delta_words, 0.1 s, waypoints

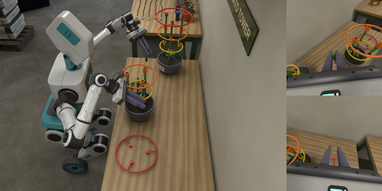R -9 912 796, 77 64 -1, -1 0 -100, 25. L 30 940 1261, 53 70 -49, -68 0 -74, 13. Base. Camera 1333, 0 73 68, 100 1 0

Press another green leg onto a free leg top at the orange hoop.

R away 1 ccw 1 L right 7 up 38 near 36 cw 2 close 13 B499500500
